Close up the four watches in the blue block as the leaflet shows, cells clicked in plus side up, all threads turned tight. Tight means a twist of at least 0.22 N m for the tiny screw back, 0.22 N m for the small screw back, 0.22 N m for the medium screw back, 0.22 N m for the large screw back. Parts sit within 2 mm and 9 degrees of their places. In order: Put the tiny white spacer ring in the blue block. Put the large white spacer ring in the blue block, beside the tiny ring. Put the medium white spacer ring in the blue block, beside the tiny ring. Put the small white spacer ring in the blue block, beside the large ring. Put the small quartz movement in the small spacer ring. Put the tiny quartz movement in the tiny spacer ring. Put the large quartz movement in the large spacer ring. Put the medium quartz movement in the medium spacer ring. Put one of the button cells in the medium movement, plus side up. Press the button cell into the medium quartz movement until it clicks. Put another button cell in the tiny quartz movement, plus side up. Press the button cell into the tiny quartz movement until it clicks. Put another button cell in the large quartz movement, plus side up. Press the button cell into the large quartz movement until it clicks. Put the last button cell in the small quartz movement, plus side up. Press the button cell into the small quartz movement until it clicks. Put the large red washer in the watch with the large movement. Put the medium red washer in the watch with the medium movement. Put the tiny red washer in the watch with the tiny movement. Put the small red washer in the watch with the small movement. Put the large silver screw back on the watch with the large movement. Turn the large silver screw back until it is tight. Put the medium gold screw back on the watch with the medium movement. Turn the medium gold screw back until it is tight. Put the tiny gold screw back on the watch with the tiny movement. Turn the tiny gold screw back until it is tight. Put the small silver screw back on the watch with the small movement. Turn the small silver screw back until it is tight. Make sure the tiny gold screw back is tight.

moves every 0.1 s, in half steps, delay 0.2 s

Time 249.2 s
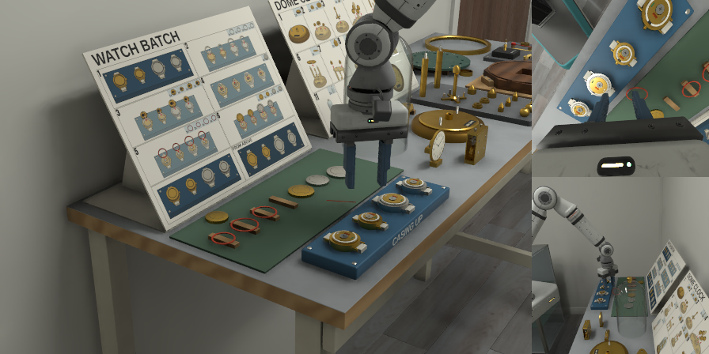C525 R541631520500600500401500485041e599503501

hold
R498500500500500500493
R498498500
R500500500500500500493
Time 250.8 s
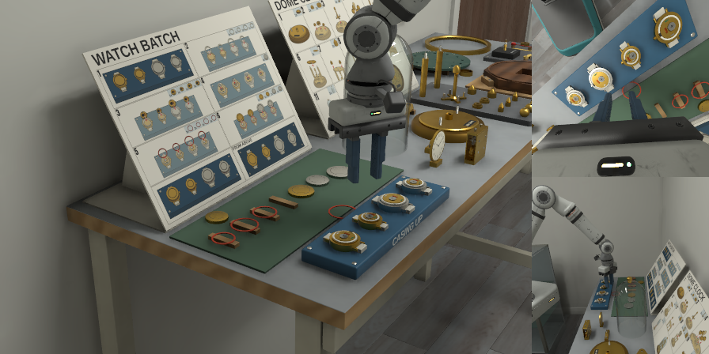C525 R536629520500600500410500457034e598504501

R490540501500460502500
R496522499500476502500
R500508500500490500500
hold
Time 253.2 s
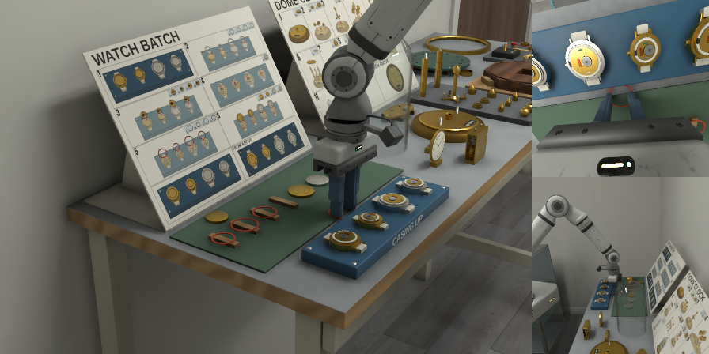C525 R530643521499600500434500425024e587513504

hold
R498502500500500500495
hold
R500502498498500500497
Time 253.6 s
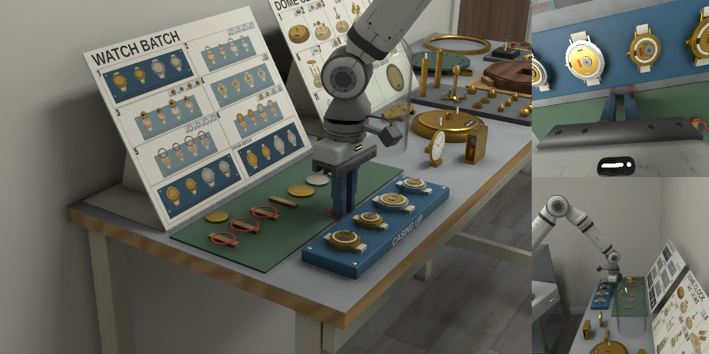C525 R530644521500600501434501425010e587513504

hold
R500502500
hold
hold
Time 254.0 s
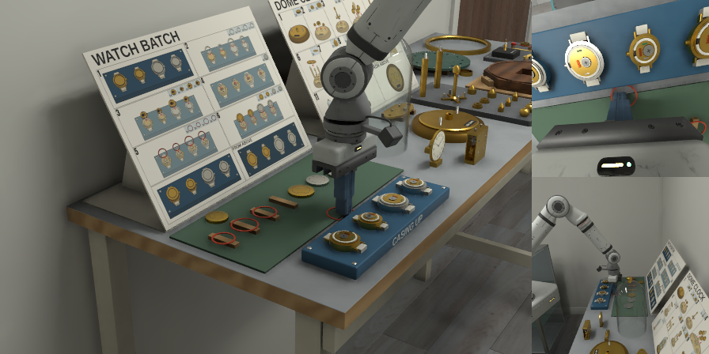C525 R530644521500600500434500425000e587513504

R500494500
R498490500
R495490495
R493494491500500500540
R495498493500500500540
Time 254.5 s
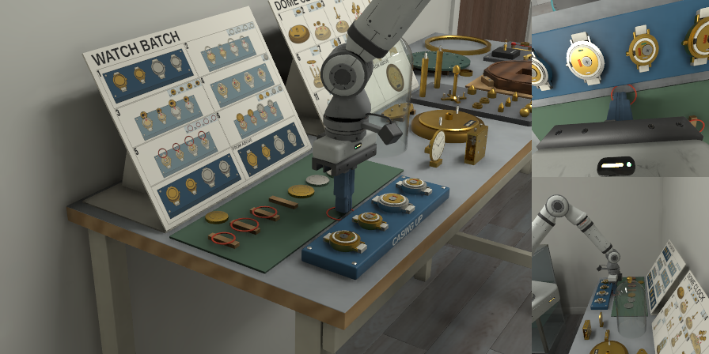C525 R530643521500600500434500425000e587513504

R498498498500500500540
R500500500500500500540
R500500500500500500540
R500500498500500500537
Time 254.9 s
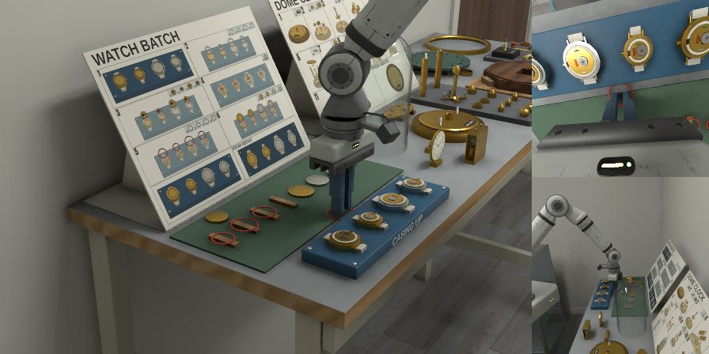C525 R529642520500600500434500425014e587513503

hold
hold
hold
hold
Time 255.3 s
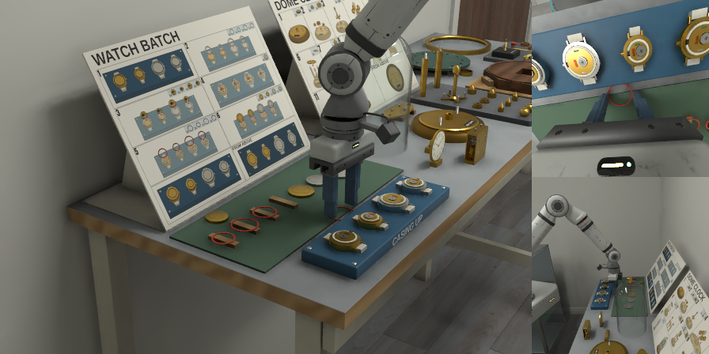C525 R529642520500600500434500425046e587512503

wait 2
R502504500
R502508500
R500510500
R500510500
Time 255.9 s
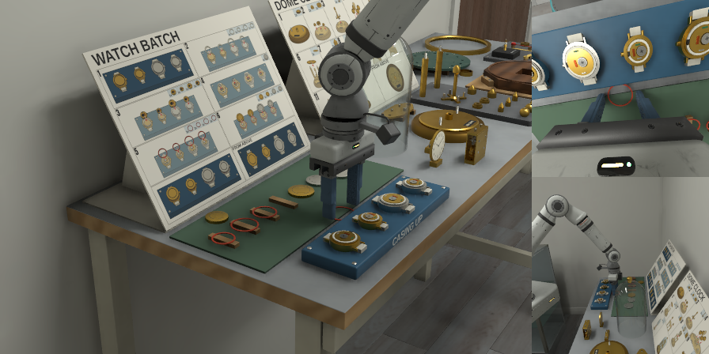C525 R529643520500600500434500425056e587513503

hold
hold
hold
R500502500500500500496
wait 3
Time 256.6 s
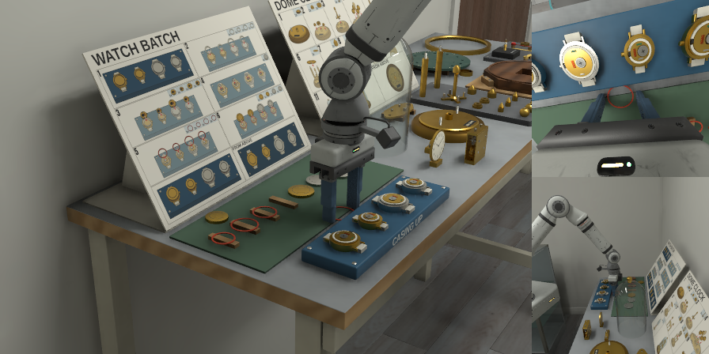C525 R529644520500600500434500425056e586513503

R500502500500500500496
hold
R500502500500500500496
hold
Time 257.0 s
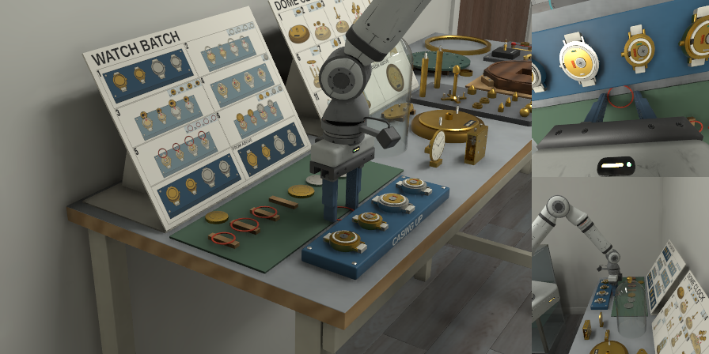C525 R529644520500600500434500425049e586513503

hold
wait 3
R498494502
R498484502
R498468502
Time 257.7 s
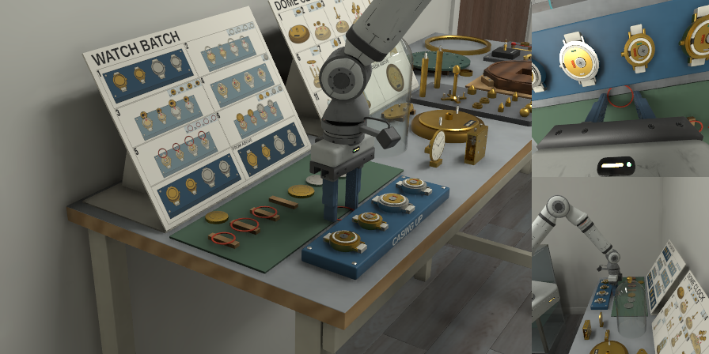C525 R529644520500600500434500425047e586513503

R502454500
R512448498
R527448493
R551456492
